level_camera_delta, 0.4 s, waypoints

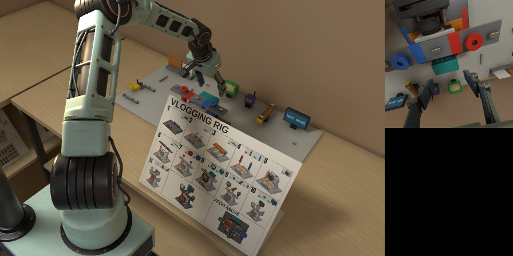R 107 770 1036, 25 92 32, -80 0 61, 79. Base. Camera 912, 3 69 73, 100 -5 0

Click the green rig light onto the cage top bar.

R581522608507501495495 B500500500
